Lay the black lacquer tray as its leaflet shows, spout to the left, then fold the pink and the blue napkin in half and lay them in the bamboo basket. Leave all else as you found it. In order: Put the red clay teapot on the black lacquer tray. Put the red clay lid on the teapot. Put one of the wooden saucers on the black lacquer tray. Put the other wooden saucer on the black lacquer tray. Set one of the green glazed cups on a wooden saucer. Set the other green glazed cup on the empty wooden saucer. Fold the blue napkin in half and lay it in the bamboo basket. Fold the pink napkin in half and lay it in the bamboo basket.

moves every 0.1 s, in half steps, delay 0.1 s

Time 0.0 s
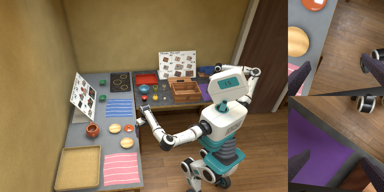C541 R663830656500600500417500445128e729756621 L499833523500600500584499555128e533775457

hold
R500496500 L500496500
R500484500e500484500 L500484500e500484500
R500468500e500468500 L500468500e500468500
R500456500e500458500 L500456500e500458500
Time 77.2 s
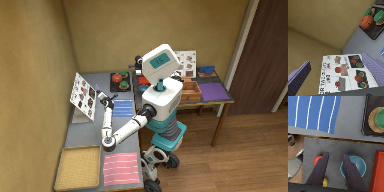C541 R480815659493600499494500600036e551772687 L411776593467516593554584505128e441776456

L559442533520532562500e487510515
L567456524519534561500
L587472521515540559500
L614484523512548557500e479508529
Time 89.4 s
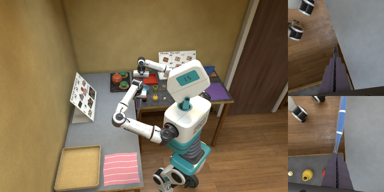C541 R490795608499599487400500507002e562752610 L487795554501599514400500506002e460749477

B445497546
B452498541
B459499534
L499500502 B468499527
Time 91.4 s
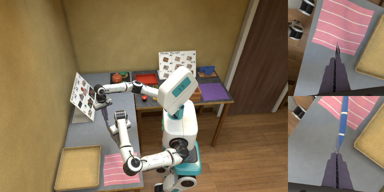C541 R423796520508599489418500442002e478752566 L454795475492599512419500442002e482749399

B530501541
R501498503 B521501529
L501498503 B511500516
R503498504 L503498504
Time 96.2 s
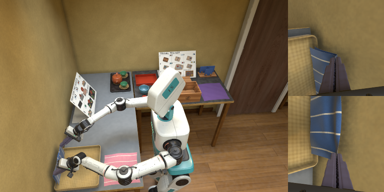C541 R345824485427566483432426503002e452776546 L351824431425567501434427483002e471774401

L500500500
hold
hold
hold
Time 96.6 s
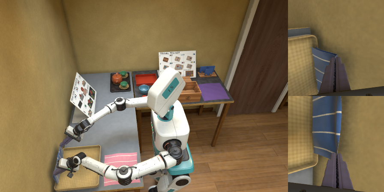C541 R345824486427566483432426503002e452776546 L351824431425567501434427483002e471774401

hold
hold
hold
hold
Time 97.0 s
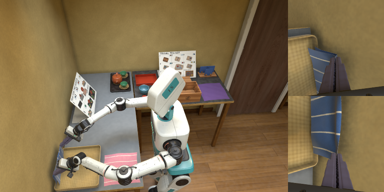C541 R345824486427566483432426503002e452776546 L351824431425567501434427483002e471774401

hold
hold
hold
hold
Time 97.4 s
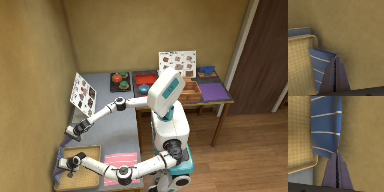C541 R345824486427566483432426503002e452776546 L351824431425567501434427483002e471774401

hold
hold
hold
hold
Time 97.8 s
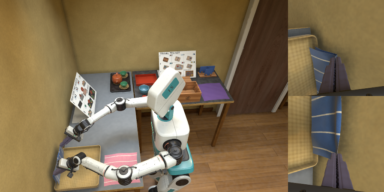C541 R345824486427566483432427503002e452776546 L351824431425567501434427483002e471774401

hold
R515512513500502500500 L515512513499502502500
R532526525 L530526524
R537538521 L535538520
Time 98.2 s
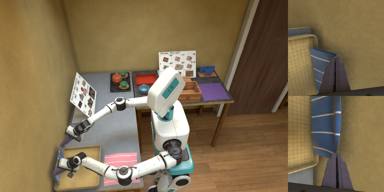C541 R347825487427566483432427503002e451776548 L352825432425566502434426483002e471774400

R536546509500502500500 L535544508
R542548503 L542550503
R550548505500500500500 L550548505
R556546506 L556546506
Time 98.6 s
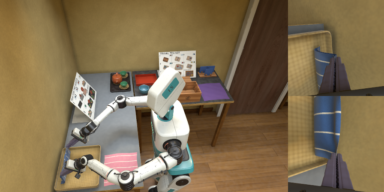C541 R355834489427566484433426504002e452780558 L360834435425566502435426483002e474778394

R557546505 L556546506
R557546505 L557546505
R556546506 L555546504e522516473
R552542506 L552544506
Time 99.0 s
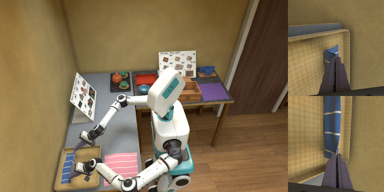C541 R369845491427566484433426504002e455787567 L374846436425566502435426483002e480784386

R544536504500500500518 L544536507500500500518
R526524503 L527522501
R511508501 L511506501
hold
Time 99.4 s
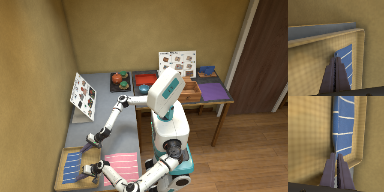C541 R377852491426566484433426504020e456790570 L382852437425566502435426483002e483786383

L500500500
hold
hold
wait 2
R520476505 L523476499
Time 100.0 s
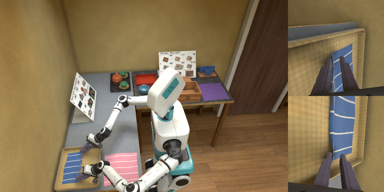C541 R377852492427566484433426504020e456790570 L382852437425566502435426483020e483786383

R545450509501500498500 L547450499501500498500
R567436508500498491500 L570436498500502491500
R581442502502498480516e500452525 L583442499502502480516
R600470497504496468500e498456515 L602470498504502468500
